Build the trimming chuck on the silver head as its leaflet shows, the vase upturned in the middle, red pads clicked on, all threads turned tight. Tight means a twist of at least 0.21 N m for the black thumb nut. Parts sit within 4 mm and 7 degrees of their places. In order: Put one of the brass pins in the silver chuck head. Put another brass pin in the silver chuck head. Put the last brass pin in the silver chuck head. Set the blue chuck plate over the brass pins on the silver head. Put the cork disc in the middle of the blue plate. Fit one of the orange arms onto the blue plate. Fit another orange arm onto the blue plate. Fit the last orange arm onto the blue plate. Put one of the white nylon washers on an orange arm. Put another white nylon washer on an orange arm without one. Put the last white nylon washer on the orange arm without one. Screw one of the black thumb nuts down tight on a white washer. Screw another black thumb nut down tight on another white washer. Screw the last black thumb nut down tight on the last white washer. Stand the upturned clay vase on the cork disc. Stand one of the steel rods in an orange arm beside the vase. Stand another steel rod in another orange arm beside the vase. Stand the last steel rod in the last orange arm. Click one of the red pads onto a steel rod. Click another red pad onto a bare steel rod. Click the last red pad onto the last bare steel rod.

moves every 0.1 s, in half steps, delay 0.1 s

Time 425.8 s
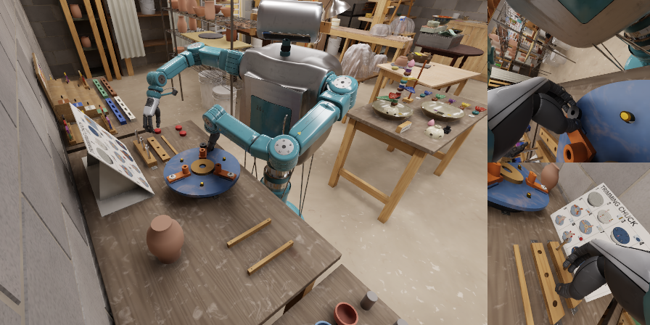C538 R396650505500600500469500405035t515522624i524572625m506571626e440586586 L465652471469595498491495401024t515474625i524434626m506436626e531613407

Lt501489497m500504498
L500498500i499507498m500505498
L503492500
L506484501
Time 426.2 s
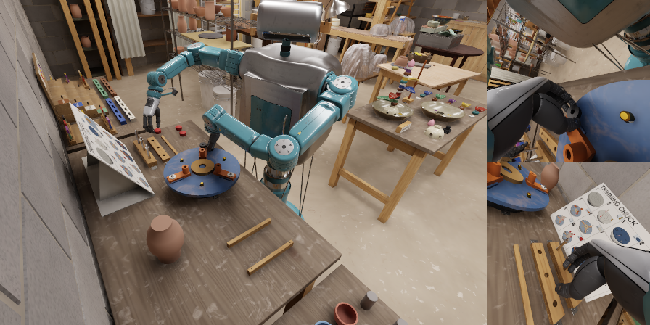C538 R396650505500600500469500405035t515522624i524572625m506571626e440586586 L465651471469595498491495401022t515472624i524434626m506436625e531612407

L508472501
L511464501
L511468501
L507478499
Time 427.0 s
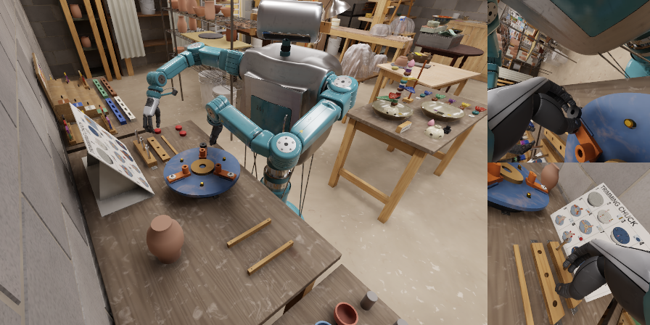C538 R396650505500600500469500405035t515522624i524572625m506571626e440586586 L468643471470595496496495400022t515473624i524434626m506436625e532609403

L510496477501468494500
L511496476502464493500
L512496473502462493500
L513496472502460496500t501489497
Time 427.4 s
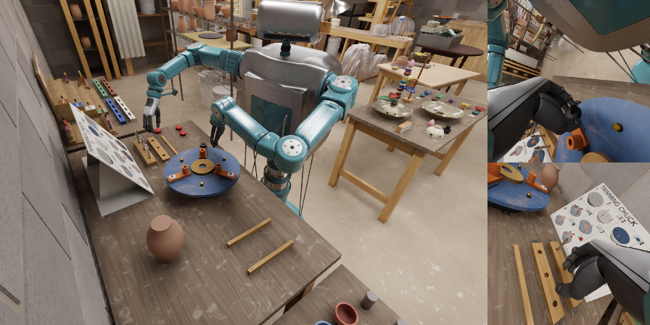C538 R396650505500600500469500405035t515522624i524572625m506571626e440586586 L471642466475596490520495402022t515473624i524434626m506436625e537609399

L513496472502460496500t501487497i499507498
L512496473503460495500t501486496i499508498m500506498
L512496473503460495500t501485496
L513496472503462495500
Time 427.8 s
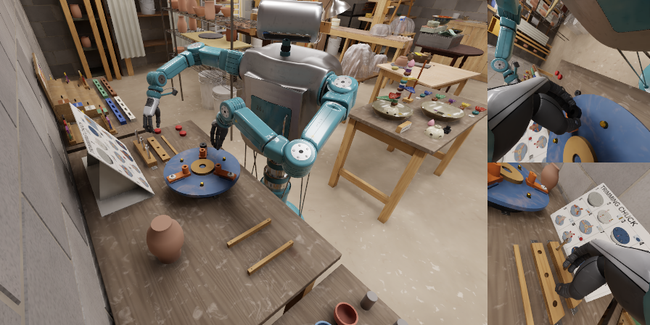C538 R396650505500600500469500405035t515522624i524572625m506571626e440586586 L473641460482597486548496412022t515472624i524434625m506436625e542610395

L513496472503462495500t501487497m500505498
L513496472503460495500t501489497i499507498
L512496470503460495500t501490498i499506499m500504499
L511496471505460496500
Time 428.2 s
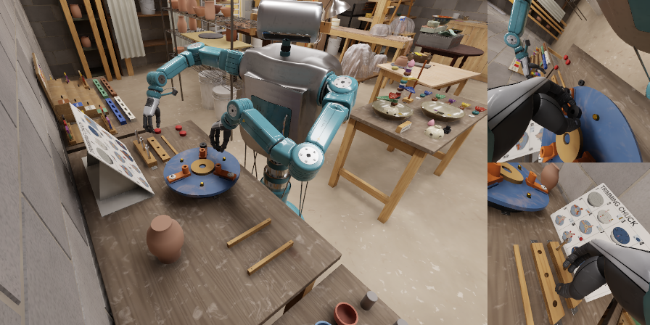C538 R396650505500600500469500405035t515522624i524572625m506571626e440586586 L477640454490598485571497429022t515473624i525434626m507436625e547611393

L512496473505462496500
L513496472503462498500
L512496470504460499500
L512496470506460498500
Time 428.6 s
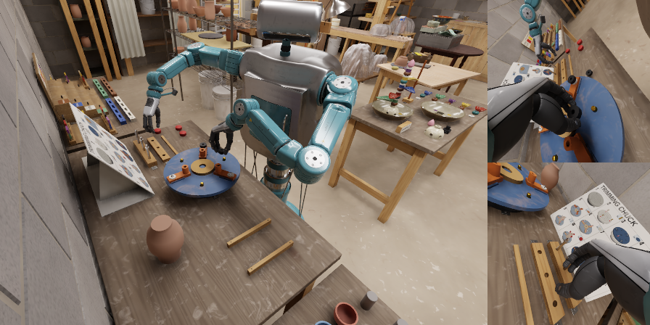C538 R396650505500600500469500405035t515522624i524572625m506571626e440586586 L479639447495599486588497452022t514473625i525434626m507436626e551613392

L513496472506460498500
L513496472504462499500
L513496472504462499500
L514496469504460499500
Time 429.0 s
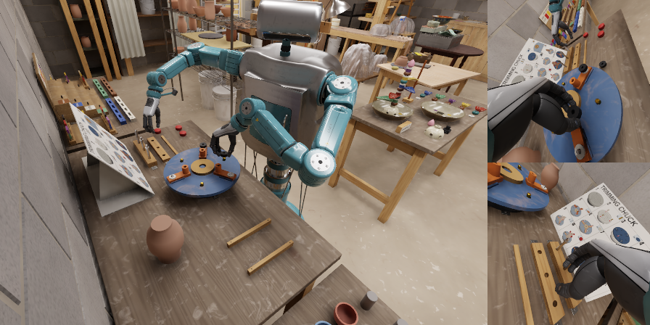C538 R396650505500600500469500405035t515522624i524572625m506571626e440586586 L482639441499599490598498479022t514473625i525434626m507436626e554614391

L515496470506460501500
L513496472506462501500e512500496
L513496472506462501500
L512496470504460502500t502489498
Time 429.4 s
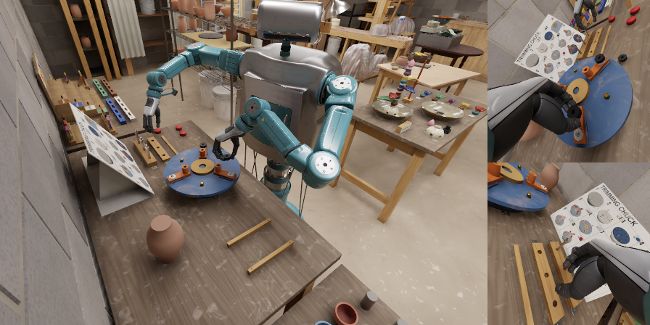C538 R396650505500600500469500405035t515522624i524572625m506571626e440586586 L485638435501600495600499508022t514473625i525434626m507436626e557615390

L513496472504462502500
L515498473504464502500
L513504477503470500500
L508510481503476500500
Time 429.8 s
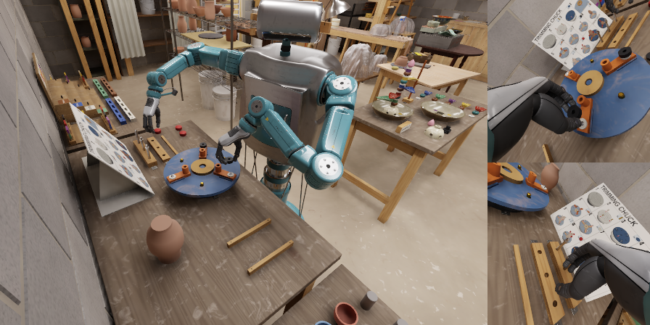C538 R396650505500600500469500405035t515522624i524572625m506571626e440586586 L488637430500600499594500535022t515473625i525434626m507436626e559617390

L504512489501484502500
L503510495500492500500
L502506499
hold
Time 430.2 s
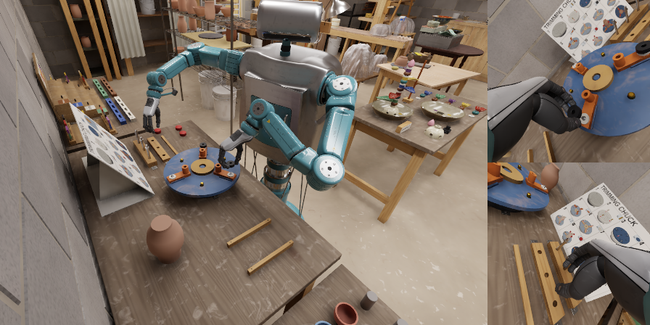C538 R396650505500600500469500405035t515522624i524572625m506571626e440586586 L489639427500600500590500544022t515473625i525434626m507436626e560618391

hold
hold
L500502500
L499504498
L499506498
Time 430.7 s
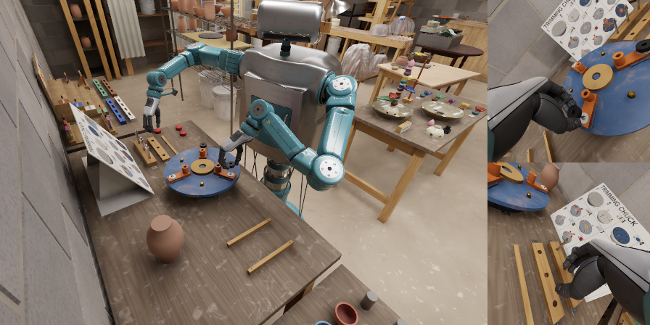C538 R396650505500600500469500405035t515522624i524572625m506571626e440586586 L489640427500600499590500544022t515473625i525434626m507436626e561618391

L500508497
L500510497
L500512497
L499512498
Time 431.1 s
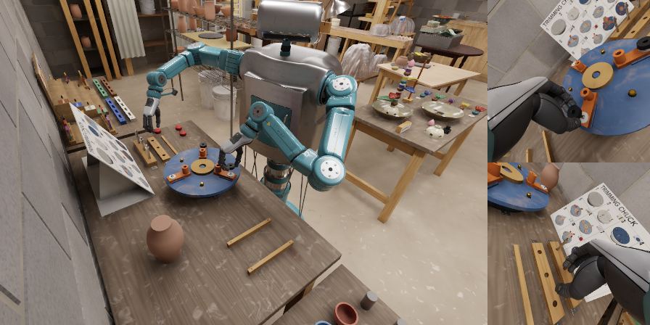C538 R396650505500600500469500405035t515522624i524572625m506571626e440586586 L489642427500600499590500544022t515473625i525434626m507436626e562619391

L499512498
L500510497
L500510497
L500510500
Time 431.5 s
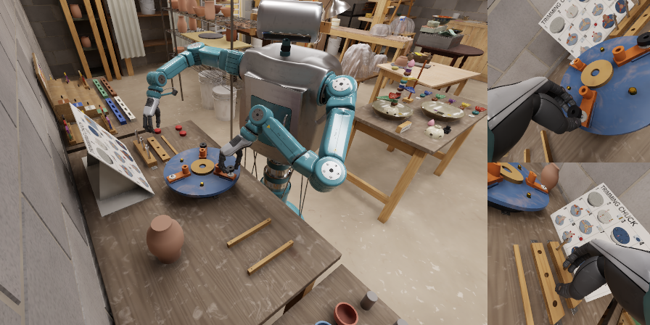C538 R396650505500600500469500405035t515522624i524572625m506571626e440586586 L489644426500600499590500544022t515473625i525434626m507436626e563620391

L500512500
L500512500
L500512500
L500510500
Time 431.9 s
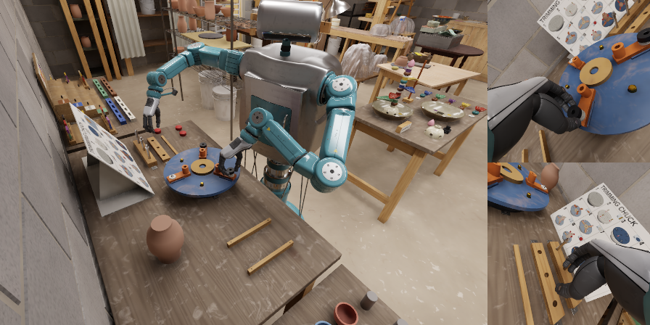C538 R396650505500600500469500405035t515522624i524572625m506571626e440586586 L489647426500600499590500544022t515473625i525434626m507437625e564621391

L500508500t502488497i498507498
L500500500t502486496i498508497
Lm499504499
hold
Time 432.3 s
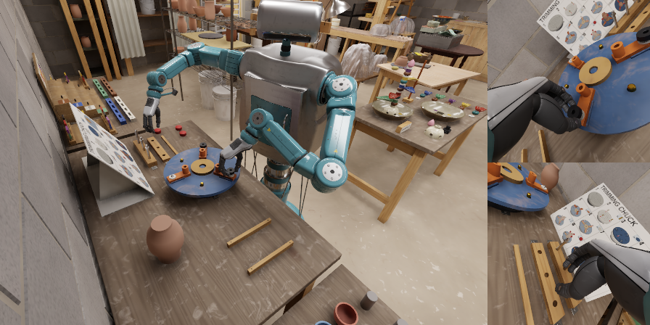C538 R396650505500600500469500405035t515522624i524572625m506571626e440586586 L489647426500600499590500544022t515473625i524435625m506437625e564621391

hold
hold
hold
L499502498501512502500t502488497m500503499
L499504498501530502500t502489497i499507498m500502499
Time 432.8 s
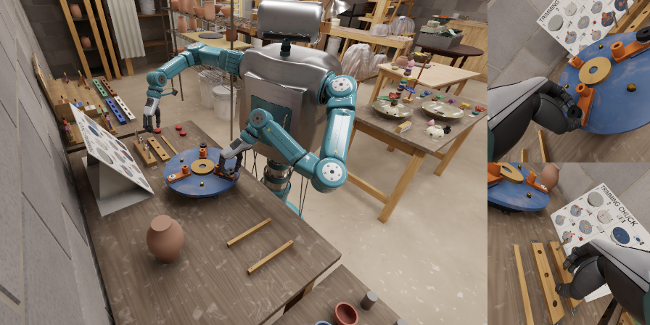C538 R396650505500600500469500405035t515522624i524572625m506571626e440586586 L489647427500600499590500543022t515473625i524435625m506438625e565621391

L500504500501558502500
L500502500500582500500t500487497
L500502500502600499500t500486496i499508498m500503499
L500502500503608500500t500486496i499509498
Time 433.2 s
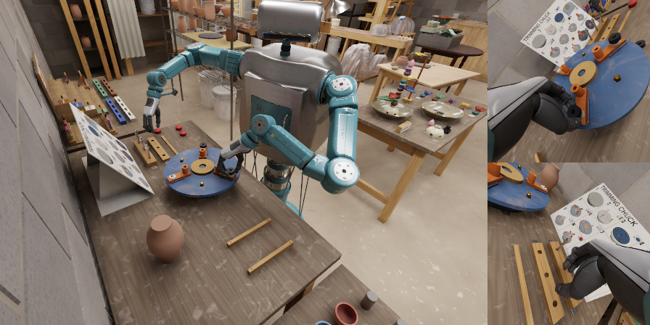C538 R396650505500600500469500405035t515522624i524572625m506571626e440586586 L489647426500600499600500498021t516472624i524434625m506437625e573615386

L502502499502610503500
L502500499501608502500t500487497
L503500500501610502500i498511497
L501502502501612502500
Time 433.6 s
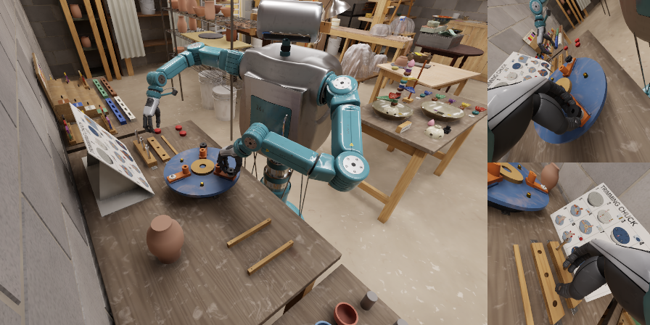C538 R396650505500600500469500405035t515522624i524572625m506571626e440586586 L489647426500600500569500428021t516471624i524433626m506437625e569609384

L500502500501614502500
L500500500498614501500
L502502499498612501500
L502502499498612501500e408464535
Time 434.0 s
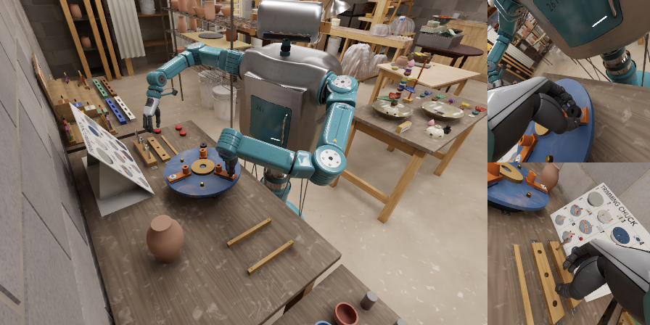C538 R396650505500600500469500405035t515522624i524572625m506571626e440586586 L488647427499600501493500400021t515471624i524433626m505436625e550607389

L502502499498612501500e411434532
L502502499498610501500e419416533
L503502498498594501500e438428531
L502502496498572501500e457444526
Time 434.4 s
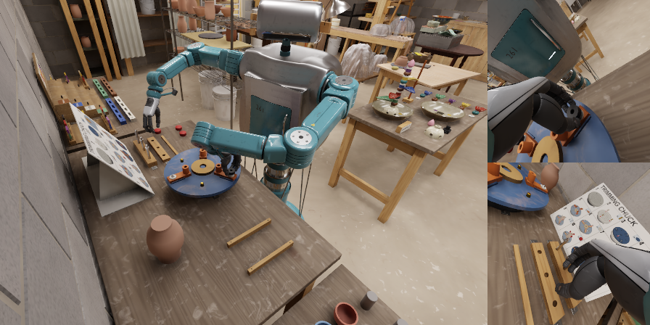C538 R396650505500600500469500405035t515522624i524572625m506571626e440586586 L489647427500600501424501435021t514471624i524434626m505436625e533593396

L502502496498542501500
hold
hold
L500500500500500500500
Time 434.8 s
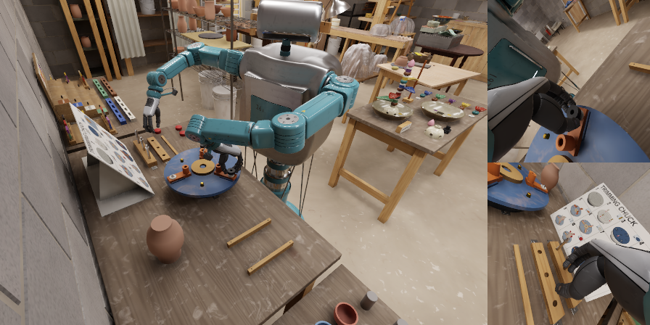C538 R396650505500600500469500405035t515522624i524572625m506571626e440586586 L489647427500600501410501457021t513472624i524434625m505436625e530589398

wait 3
L500500500500500500500
hold
hold
Lt504487496
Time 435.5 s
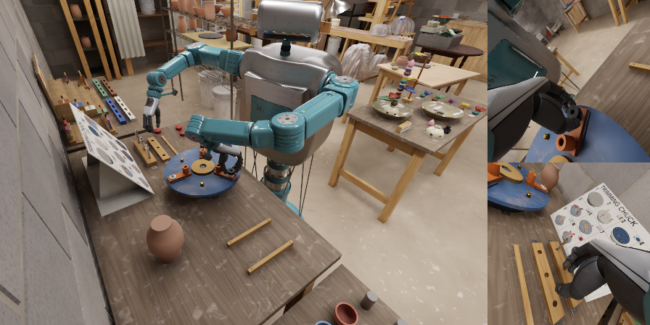C538 R396650505500600500469500405035t515522624i524572625m506571626e440586586 L489647427501600502410501457021t514472624i524434625m506437625e530589399

hold
L500500497498498501500t502493499i499505499m500502500
L501502494498496501500t499500500i499500500m500499500
L501498494498486501500t499501500i500499500
L498492497498474501500t500501500i500498500m500499500
L498490497497454500500t501502500i500498500m500498500
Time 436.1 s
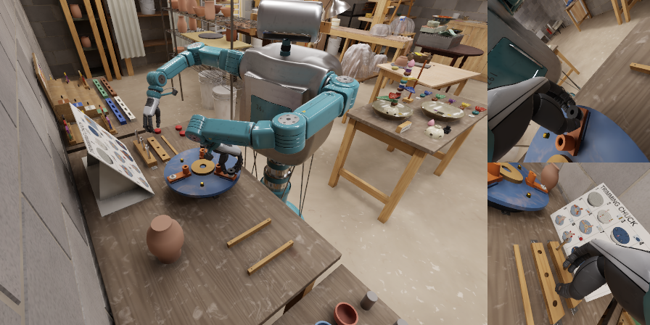C538 R396650505500600500469500405035t515522624i524572625m506571626e440586586 L489647427500600501413500451025t513473625i524432626m505435626e532589397

L499494498499432498500t501503500i500498500m500498499e538502468
L499498498502414499500t501505500i500495500m500495499
L499498498502402499500i500496499m501495499
L500498500502396499500t501502500i500499500e581502451
